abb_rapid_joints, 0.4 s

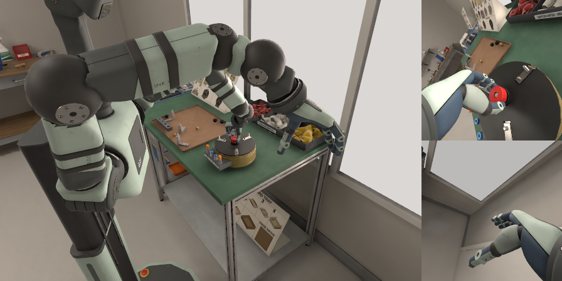R joints 168 24 26 92 45 -36 -29, 525 -250 458, 0 0 -100, 100 0 0, 81, tips 13 -10 103, 18 89 104, 3 89 105, -11 90 102. L joints 124 -5 -6 98 32 -39 98, 456 350 109, 0 0 -100, 44 -90 0, 29, tips 12 -17 104, 20 -59 105, 5 -59 105, -8 -36 47. Torso joints 797. Base. Camera 336 -665 762, 1 84 -54, 100 -6 -7
T_ROB_R: MoveAbsJ [168.3,24.1,26.0,91.8,44.7,-35.7,-29.1], vmax, fine, tool0;
T_ROB_R: g_MoveTo 80.6;
T_ROB_R: Set_thumb [12.5,-10.3,103.3];
T_ROB_R: Set_index [17.8,89.0,104.3];
T_ROB_R: Set_middle [3.3,89.5,105.3];
T_ROB_R: Set_ring [-10.5,89.9,102.2];
T_ROB_L: MoveAbsJ [123.8,-5.3,-6.3,97.5,32.2,-39.0,98.0], vmax, fine, tool0;
T_ROB_L: g_MoveTo 29.3;
T_ROB_L: Set_thumb [12.4,-17.3,104.3];
T_ROB_L: Set_index [20.1,-59.5,105.0];
T_ROB_L: Set_middle [5.4,-59.1,105.2];
T_ROB_L: Set_ring [-8.3,-36.0,47.1];
Set_torso [796.6];
Set_base [0.0,0.0,0.0];

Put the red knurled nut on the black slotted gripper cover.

T_ROB_R: MoveAbsJ [168.3,24.0,26.0,91.9,44.7,-35.7,-29.1], vmax, fine, tool0;
T_ROB_L: MoveAbsJ [129.4,-8.9,-9.5,114.2,23.8,-8.2,75.6], vmax, fine, tool0;
T_ROB_L: g_MoveTo 14.7;
T_ROB_L: Set_thumb [13.4,-37.8,98.8];
T_ROB_L: Set_index [18.9,-49.7,103.0];
T_ROB_L: Set_middle [5.4,-49.6,102.3];
T_ROB_L: Set_ring [-8.3,-36.1,47.1];
